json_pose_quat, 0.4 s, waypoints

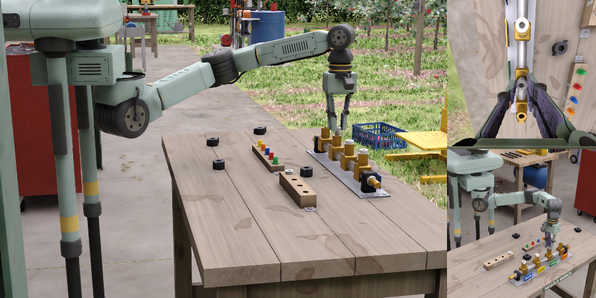R 820 128 128, 0 0 -100, -99 -16 0, 19. Base. Camera 473 -1619 518, 1 97 -26, 100 -1 -1
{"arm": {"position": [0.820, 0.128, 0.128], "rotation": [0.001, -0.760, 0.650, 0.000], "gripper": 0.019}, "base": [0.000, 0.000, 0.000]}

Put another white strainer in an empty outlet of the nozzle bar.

{"arm": {"position": [0.820, 0.128, 0.115], "rotation": [0.000, -0.760, 0.650, -0.002], "gripper": 0.014}}
